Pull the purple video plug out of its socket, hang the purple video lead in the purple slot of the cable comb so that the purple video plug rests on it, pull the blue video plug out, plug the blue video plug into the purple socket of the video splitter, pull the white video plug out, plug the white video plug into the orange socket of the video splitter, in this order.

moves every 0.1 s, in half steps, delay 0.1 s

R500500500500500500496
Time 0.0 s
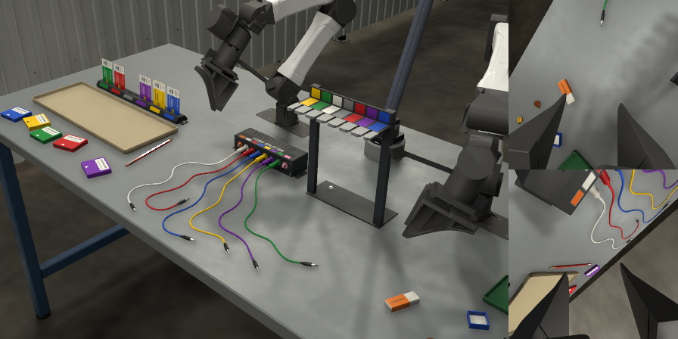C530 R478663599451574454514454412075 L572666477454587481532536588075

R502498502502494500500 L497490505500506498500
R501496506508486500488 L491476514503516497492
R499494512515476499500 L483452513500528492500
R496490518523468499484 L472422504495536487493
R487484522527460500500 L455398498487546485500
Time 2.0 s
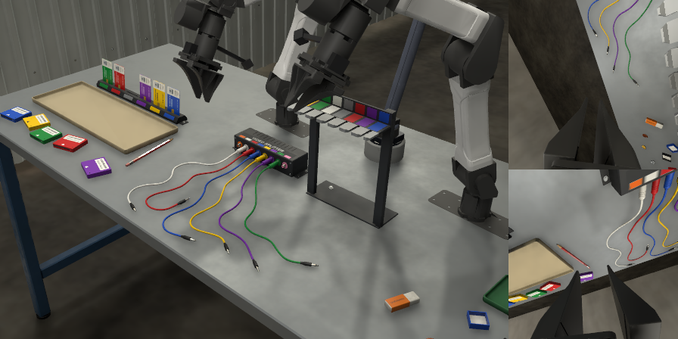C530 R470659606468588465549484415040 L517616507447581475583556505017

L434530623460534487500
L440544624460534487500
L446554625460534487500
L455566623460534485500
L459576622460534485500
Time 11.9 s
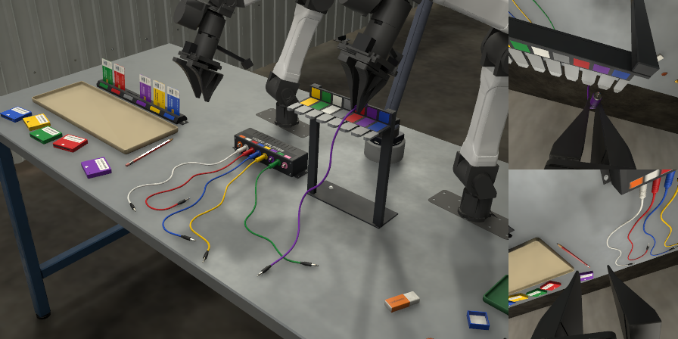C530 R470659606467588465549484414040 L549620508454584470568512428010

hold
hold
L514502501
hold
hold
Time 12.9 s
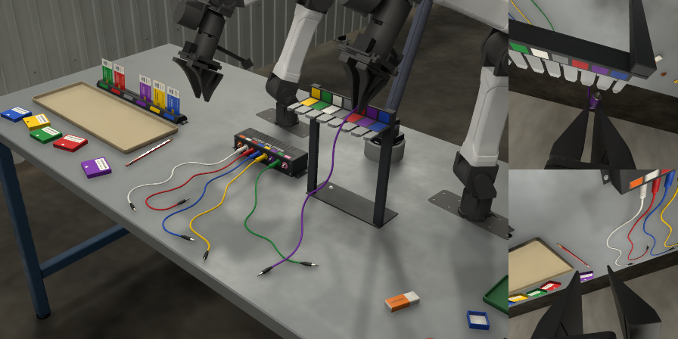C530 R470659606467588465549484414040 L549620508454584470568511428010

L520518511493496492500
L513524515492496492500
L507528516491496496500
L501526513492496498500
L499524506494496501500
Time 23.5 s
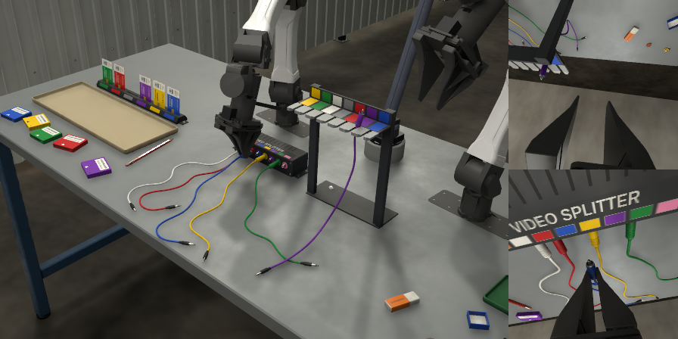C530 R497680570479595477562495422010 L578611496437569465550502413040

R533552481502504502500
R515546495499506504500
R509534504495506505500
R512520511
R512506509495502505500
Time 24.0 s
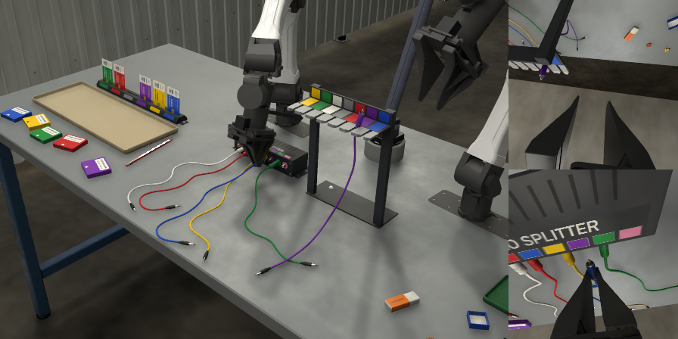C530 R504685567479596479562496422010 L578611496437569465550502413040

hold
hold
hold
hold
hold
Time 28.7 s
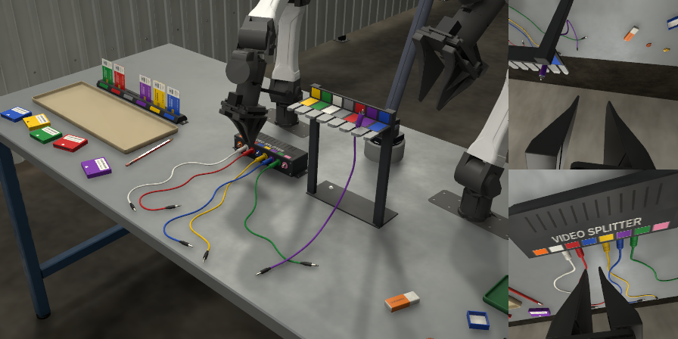C530 R498676581479596480561497421017 L578611496437569465550502413040

R478500524
R492500510496494501500
hold
hold
R498518498498496498500
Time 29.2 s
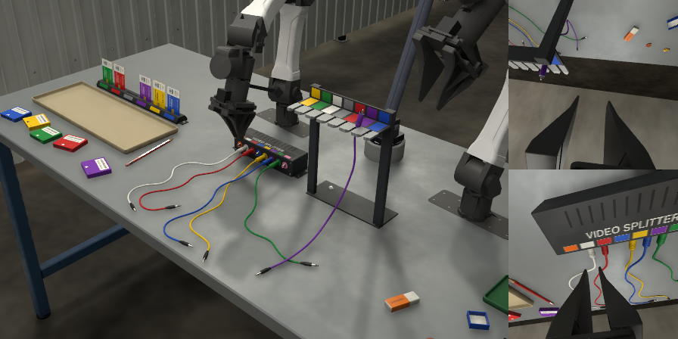C530 R493676587479596481562497422017 L578611496437569465550502413040

R497534495499496496500
R497546493
R499556496501496496500
R500558498
R500550500500496498500
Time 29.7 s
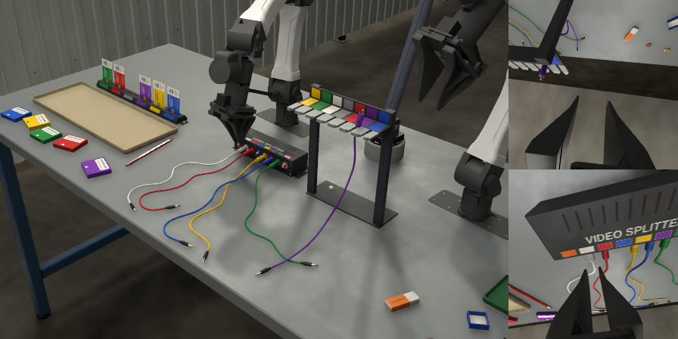C530 R493680587481596481563497422017 L578611496437569465550502413040

R502544500500498498500
R503538503500498498500
R503530503
R503522503501498496500
R502516502
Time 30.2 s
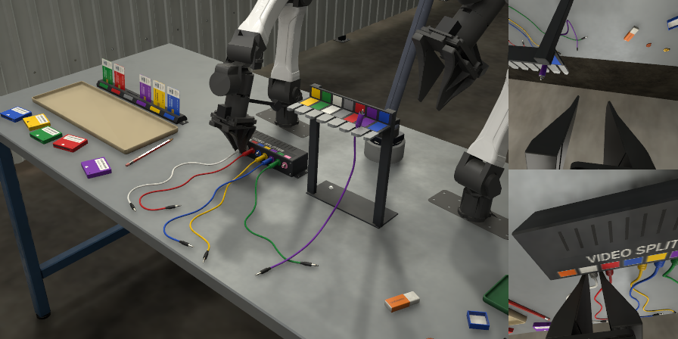C530 R493686587482597482563497422017 L578611496437569465550502413040

hold
hold
R502512502500498498483
hold
hold
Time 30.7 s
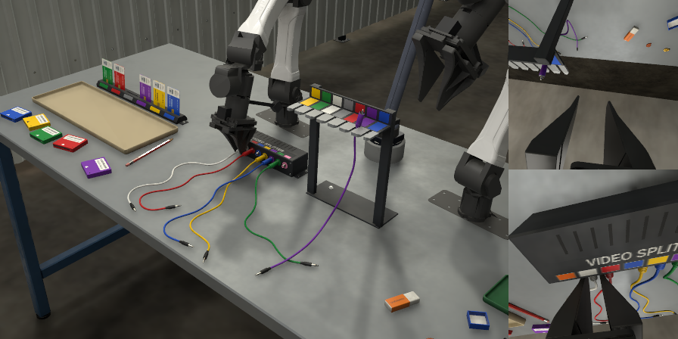C530 R493687587482597481563497422011 L578611496437569465550502413040

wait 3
R448476439475500519500
R397440381450504540500
R365412348435506555500
R341384320420508566500
R317354296407508580500
R308338290402510585500
R358392346431506561500
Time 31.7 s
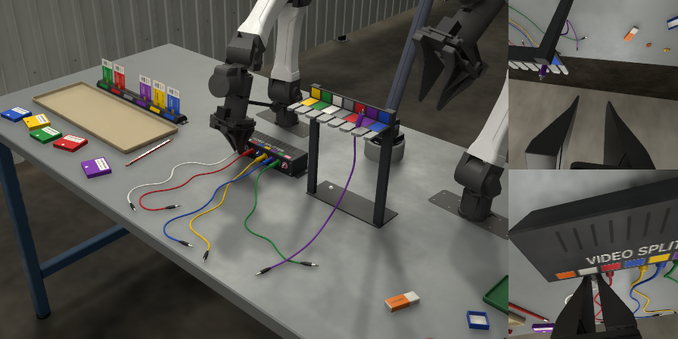C530 R492687585481596479562495422010 L578611496437569465550502413040

R436454429472500527500
R536524543520496484500
R593578610549494462500
R590574606547494463500
R565548576
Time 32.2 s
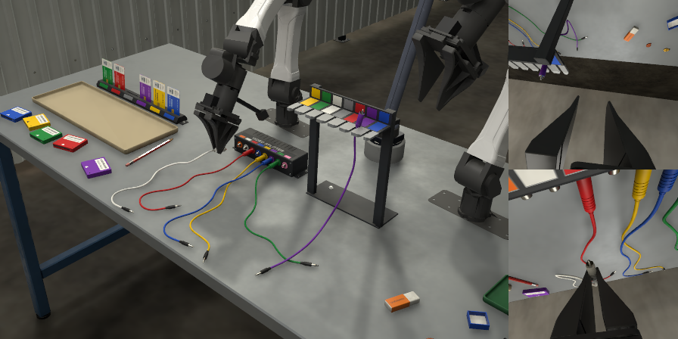C530 R482680574466587464562492422010 L578611496437569465550502413040

hold
hold
hold
hold
R507506516506494491500
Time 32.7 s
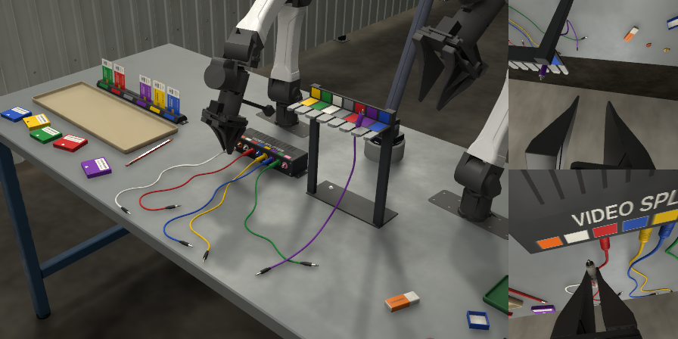C530 R486683580473592472562495422010 L578611496437569465550502413040

R498506520509492488500
R491512531514492485500
R489518541518492481500
R497516542516494485500
R508510541511496488500
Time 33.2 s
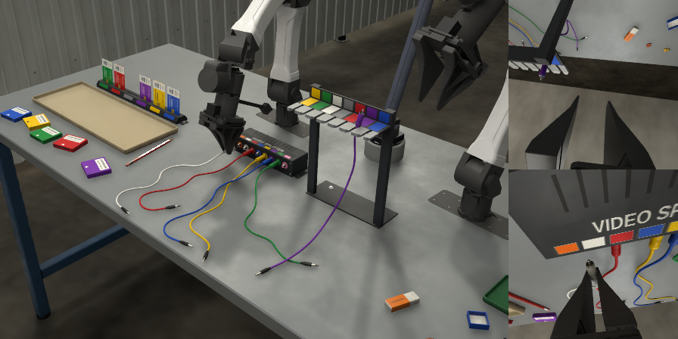C530 R485685584478595477563496422010 L578611496437569465550502413040

R516504532506496493500
R519502527
hold
hold
hold
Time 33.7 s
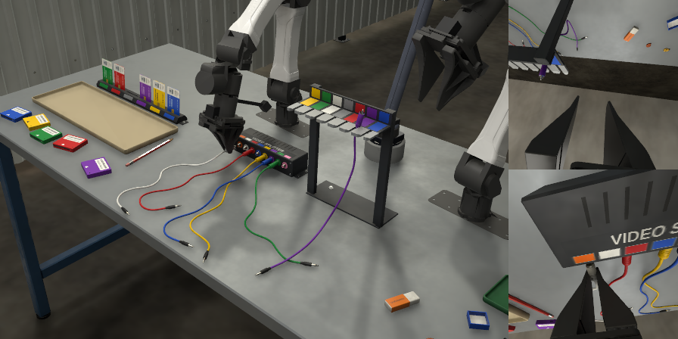C530 R486686588481596480563496422010 L578611496437569465550502413040

hold
R510500508501498496500
R513500505501500494500
R518500510504500491500
R525502516506500489500
R535508528512500484500
R541514538514500483500
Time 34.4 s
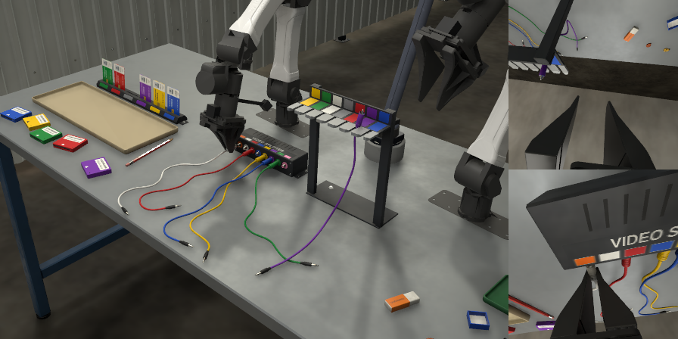C530 R487686589482597481563496422010 L578611496437569465550502413040

R542518542514502481500
R544518542
hold
R541516538
hold
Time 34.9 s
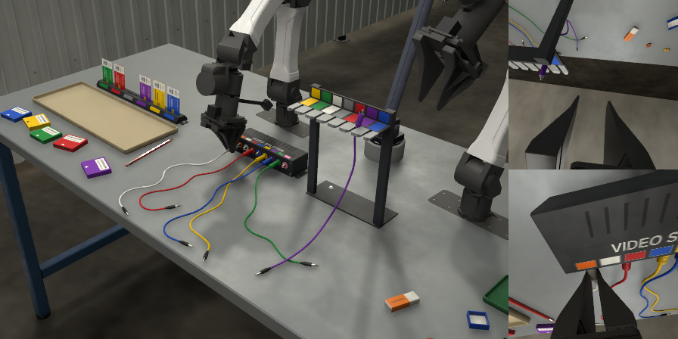C530 R488687589484597482563496422010 L578611496437569465550502413040

hold
R557514557521500480500
R574512582530500474500
R604510613543500462500
R630508643556500451500
R659500674571498438500
R687492705584498424500
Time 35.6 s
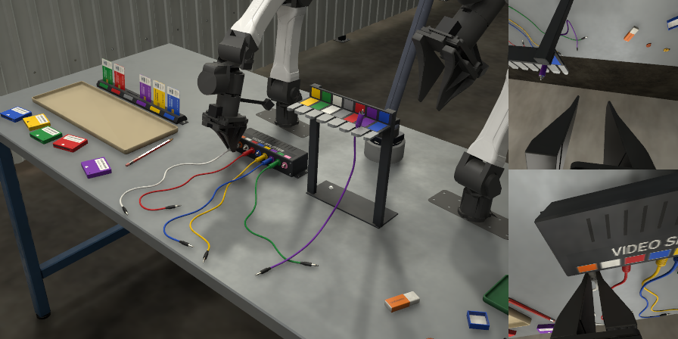C530 R489687591483597483563497422010 L578611496437569465550502413040

R715478735599498411500
R736466758610500399500
R733464754
R718468732601500405500
R663486671573500430500
R596500595540500460500
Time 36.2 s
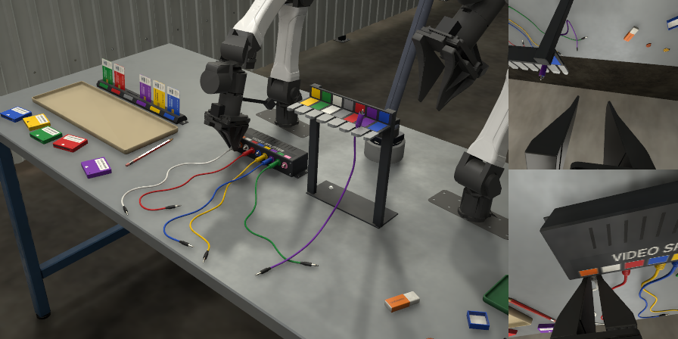C530 R490687591483597481563496423010 L578611496437569465550502413040

R521492517506500489500
R460480457482502515500
R468486468487502513500
R490494492497502505500
R496498499500500502500
R500498502
hold
hold
R500498502502502500510
R500498502502502500507
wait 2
R501488504
R505470507
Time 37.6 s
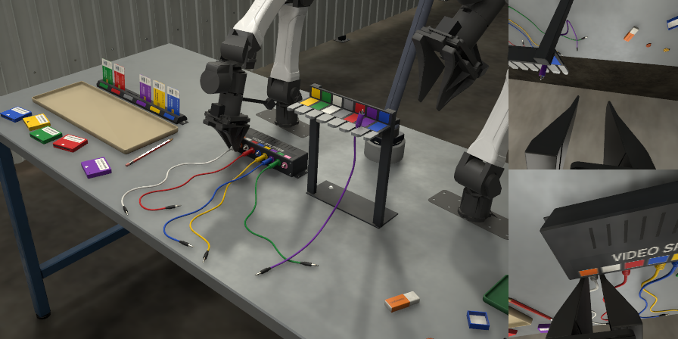C530 R489687591483597481563496423017 L578611496437569465550502413040

R508448512503504503500
R509422514505506503500
R511396515503506507516
R520380523501506506500
R528376531499504506518
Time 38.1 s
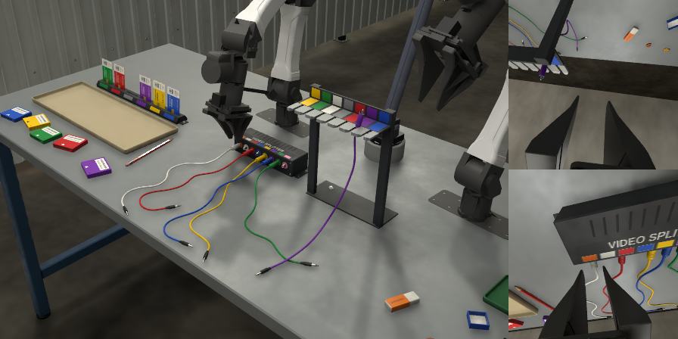C530 R490678592481597482563498422033 L578611496437569465550502413040

R531382535497504505500
R528398531497502505504
R520422519495502505500
R512448511497502505500
hold
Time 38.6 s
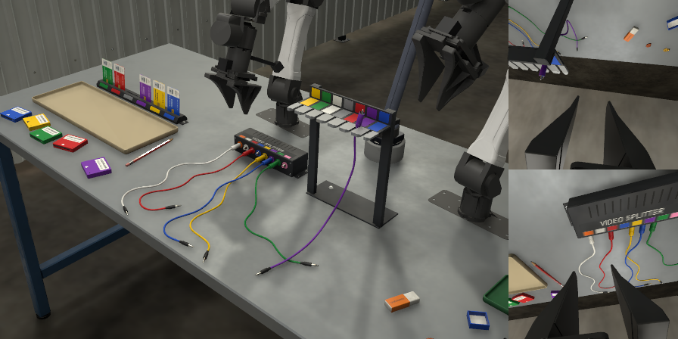C530 R493660595476594477563496422050 L578611496437569465550502413040

hold
hold
hold
hold
hold
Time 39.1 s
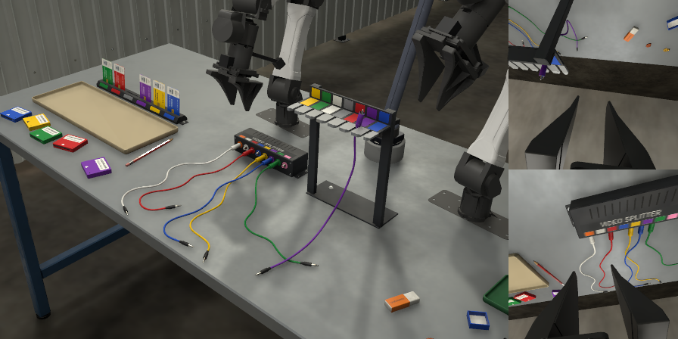C530 R494659596477595478563497422050 L578611496437569465550502413040

hold
hold
hold
hold
hold
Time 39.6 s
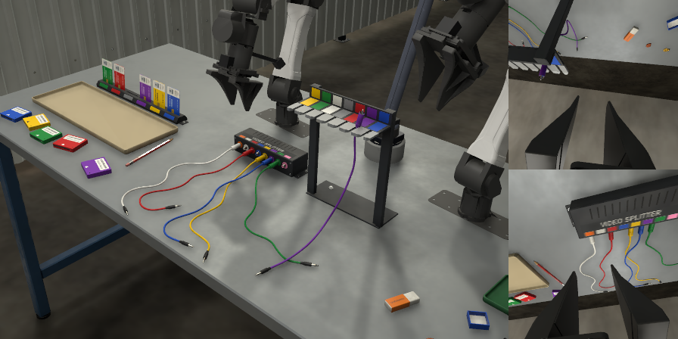C530 R494659596477595478563497422050 L578611496437569465550502413040

done
